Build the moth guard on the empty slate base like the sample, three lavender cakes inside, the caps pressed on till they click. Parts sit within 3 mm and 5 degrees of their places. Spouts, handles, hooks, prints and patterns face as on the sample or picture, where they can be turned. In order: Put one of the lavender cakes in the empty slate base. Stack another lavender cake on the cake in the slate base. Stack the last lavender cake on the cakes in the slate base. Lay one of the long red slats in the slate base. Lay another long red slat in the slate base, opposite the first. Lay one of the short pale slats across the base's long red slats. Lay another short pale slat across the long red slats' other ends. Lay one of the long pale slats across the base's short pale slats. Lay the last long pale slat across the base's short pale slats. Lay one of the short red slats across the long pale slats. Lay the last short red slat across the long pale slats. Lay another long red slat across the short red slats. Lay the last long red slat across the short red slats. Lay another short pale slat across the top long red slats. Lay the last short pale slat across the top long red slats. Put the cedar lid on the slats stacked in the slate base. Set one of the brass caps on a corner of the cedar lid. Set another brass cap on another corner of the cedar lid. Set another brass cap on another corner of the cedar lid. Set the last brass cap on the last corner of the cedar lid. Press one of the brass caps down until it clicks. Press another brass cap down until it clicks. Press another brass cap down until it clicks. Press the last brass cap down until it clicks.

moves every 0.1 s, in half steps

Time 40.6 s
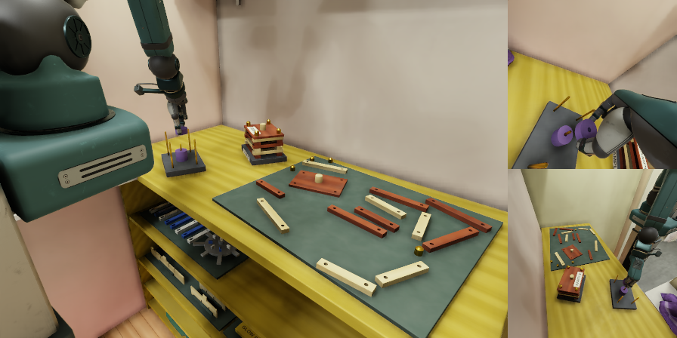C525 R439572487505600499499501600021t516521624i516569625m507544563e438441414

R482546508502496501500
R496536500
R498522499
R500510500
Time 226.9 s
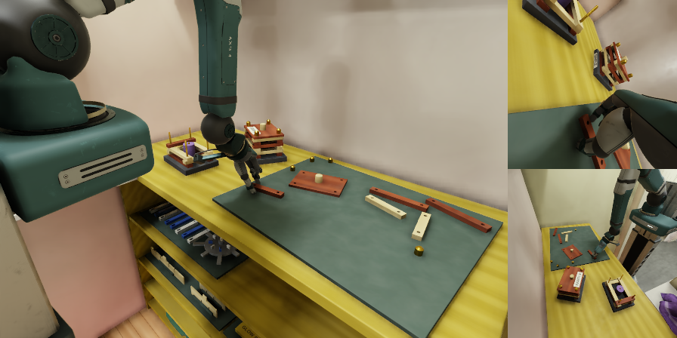C525 R500598437532594493526498597023t515521625i515573625m506544574e479459411

R475502471494472476500
R477502470495474474500
R480502469496476473500
R485504468498478471500
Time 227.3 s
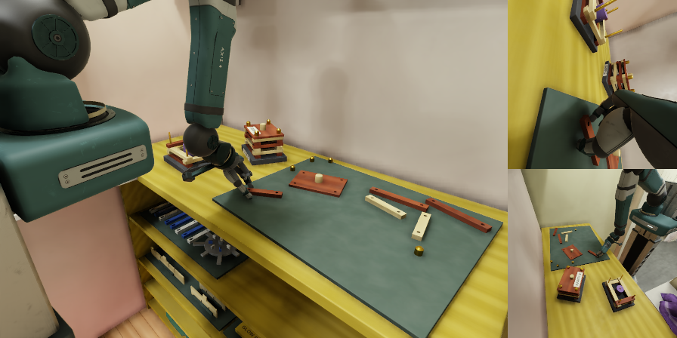C525 R496598430551586498506499600023t515521625i515573625m506544574e480464414

R490504470498480471500
R494502476499486476500
R498502484500492485500
R499502491501496492500
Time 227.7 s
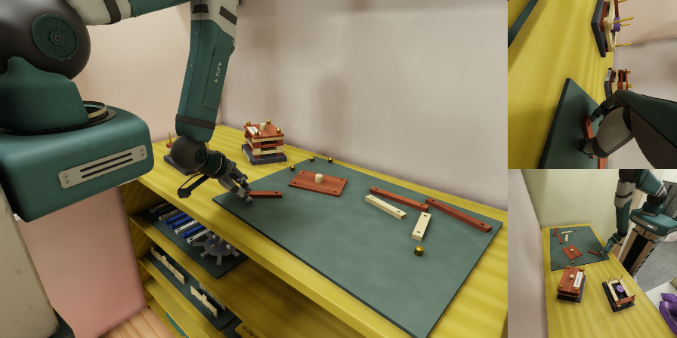C525 R495598426565576504495499600023t515521625i515573625m506544574e482471416

hold
R501500498500500500500
hold
hold
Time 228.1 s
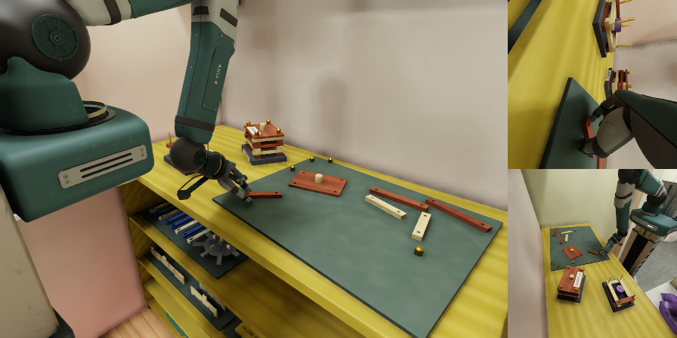C525 R495598425565576504494499600023t515521625i515573625m506544574e482472416

R497500503t500506500i500496500
R495500507500498500500
Ri500496500
Rt500505500i500495500
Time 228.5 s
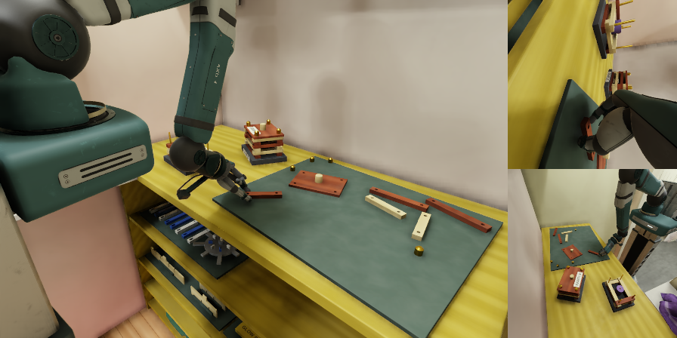C525 R494598426565576505494499600016t516526625i516569625m506544574e482472417

Rt500504500
Rt500504500i500495500
Rt500504500i500495500
Rt500504500i500495500
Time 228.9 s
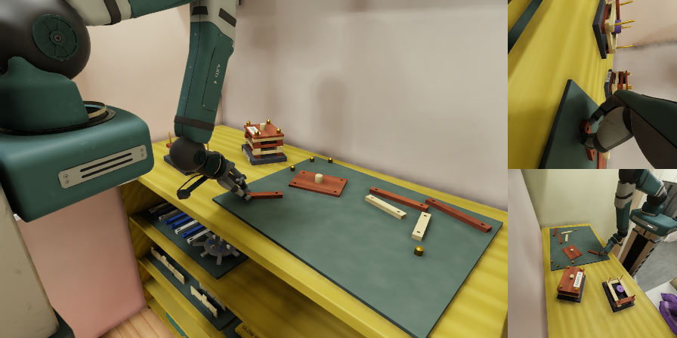C525 R494598426565576505494499600008t516531625i516564626m506544574e482472417

Rt499505500i500495500
Rt500502499i500498499
Rt500506498i500494498m500500498
Rt501508497i501492497m500500497
hold
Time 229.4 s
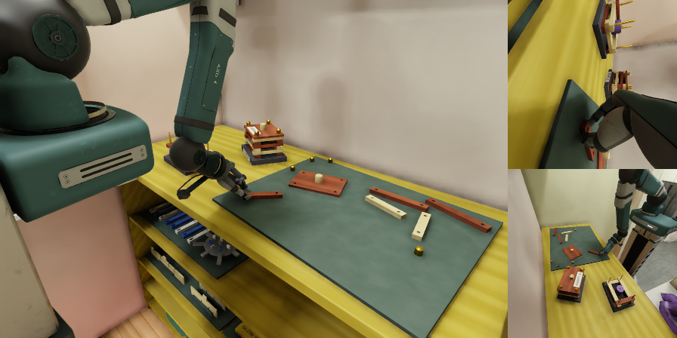C525 R494598426565576505494499600006t515532624i515563625m506544573e482472417

Rt500508498i501492498m500500497
Rm500500497
Rm500500497
R500498500t501508498m500500497
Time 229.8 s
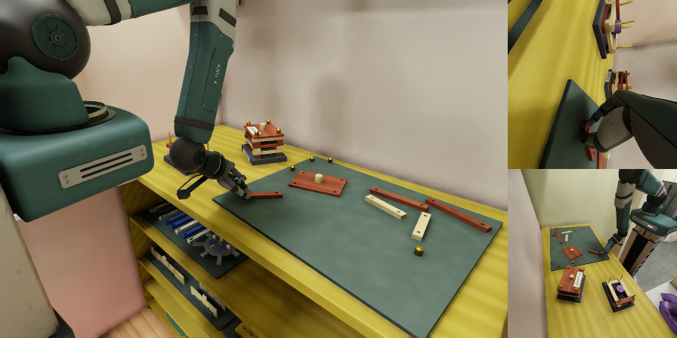C525 R494598426565576505494499600006t515532624i515562625m507544569e482472417

R501486503
R503472503m500500497
R502454505
R504442506m500500497
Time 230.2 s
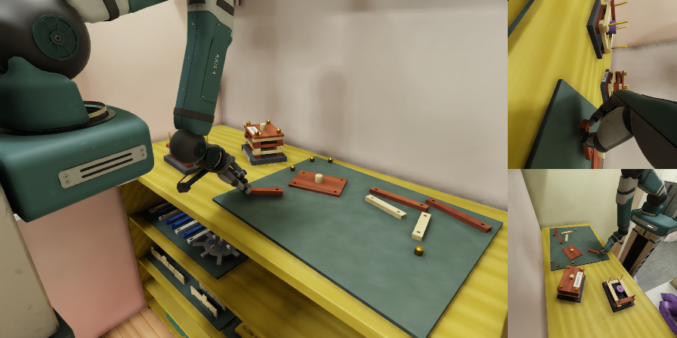C525 R495593427565576505493499600006t515532624i515562625m507544566e480465415

R505450504
R503466503m500500497
R503484503
R502494501
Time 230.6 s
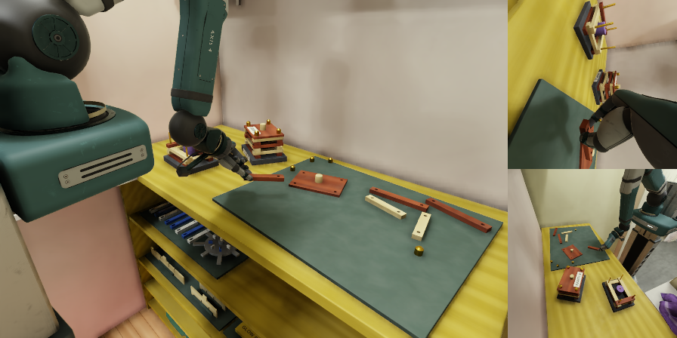C525 R495585428565576505493499600006t515532624i515562625m507544563e477456411

hold
hold
R495492507500498500500
R491482518500494500500
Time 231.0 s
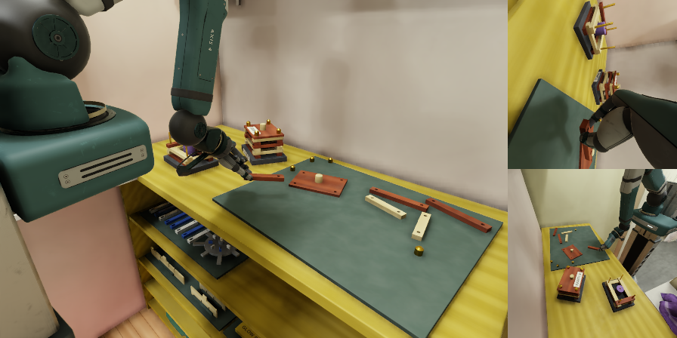C525 R495584428565576505493499600006t515532624i515562625m507544563e476455410

R481464533501490498500
R473450547501484498500
R466438560501482498500
R461432566501480498500
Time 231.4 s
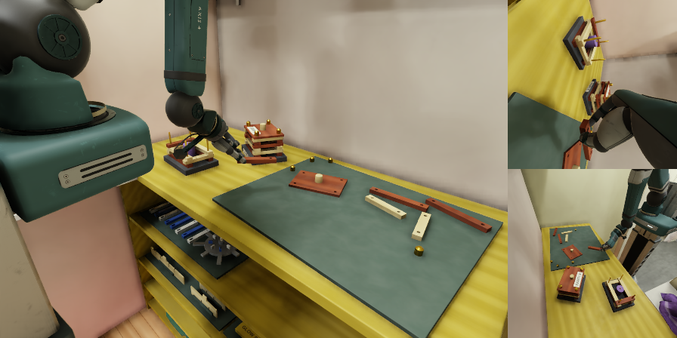C525 R491576436565575511484499599006t515532624i515562625m507544563e466444408

R453434570499478497500
R445442569499476497500
R433456566501474498500
R421472564501474498500
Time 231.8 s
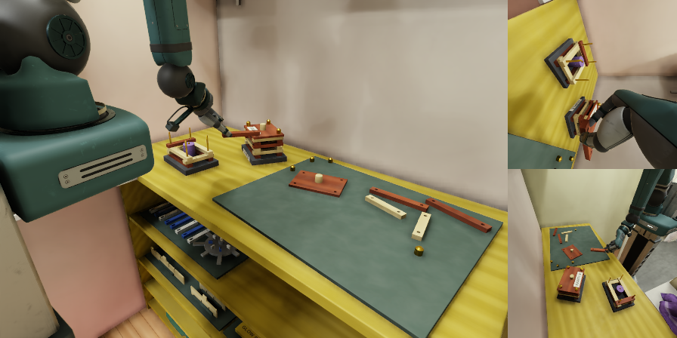C525 R478562452563574523466500594006t515532624i515562625m507544563e453433402

R412486560501472498500
R405496555501470496500
R404500553503472497500
R407504552503472499500
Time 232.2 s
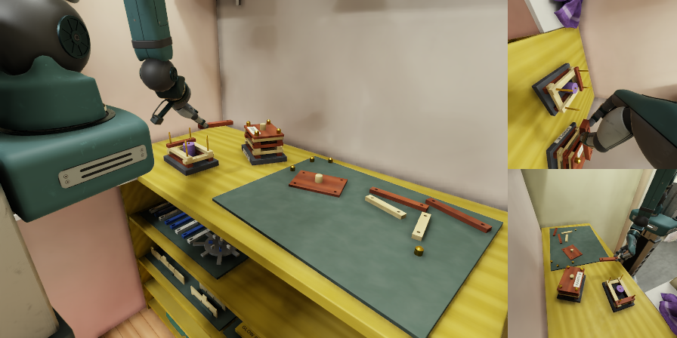C525 R462560463560572535449500586006t515532624i515562625m507544563e443433404

R418516545501476498500
R432530536501482498500
R457542522502488501500
R482548508
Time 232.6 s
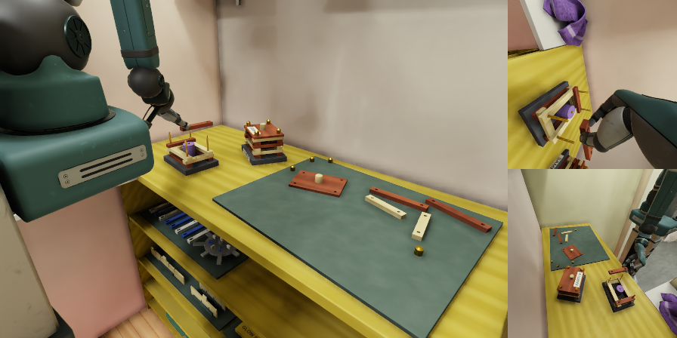C525 R446565472554571545436500577006t515532624i515562625m507544563e437439411

R495538502
R498524499500500500500
hold
hold
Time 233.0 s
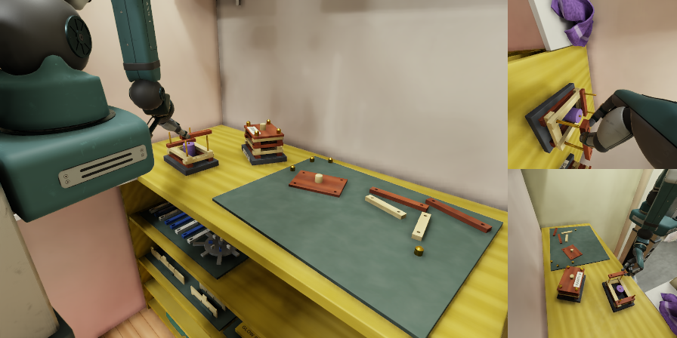C525 R445571472554571545436500577006t515532624i515562625m507544563e437444416

R500500500
hold
hold
hold
R500504500
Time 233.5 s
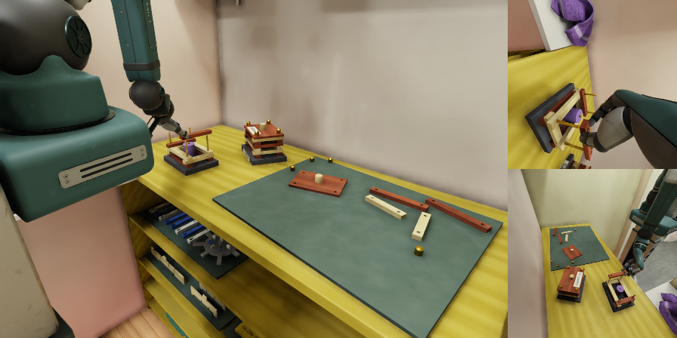C525 R445571472554571545436500577006t515532624i515562625m507544563e437444416

R499508502
R499510502502500501500
R500512500
R501512498
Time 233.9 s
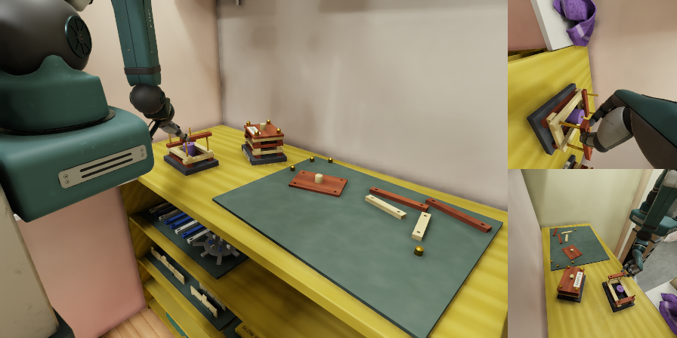C525 R445574472554571546436499577006t515532624i515562625m507544563e437446418

hold
R500502500
hold
hold
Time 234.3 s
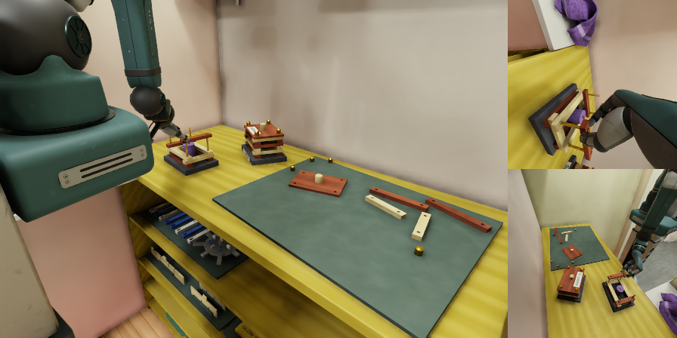C525 R445575472554571546436499577006t515532624i515562625m507544563e437447419

hold
hold
R502506501498500499500
R501516503496500500500
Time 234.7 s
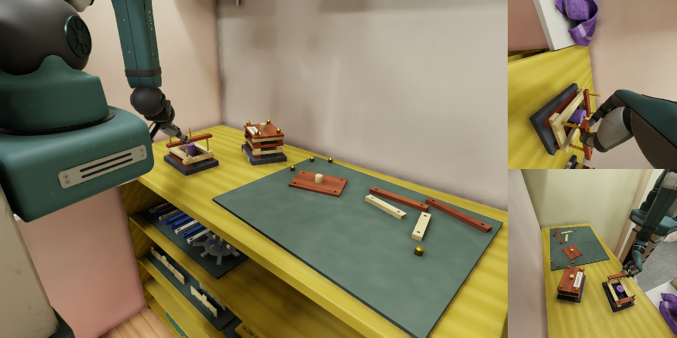C525 R445575472554571545436500577006t515532624i515562625m507544563e437447419

R501528503
R500536500
R500540500
R500538500
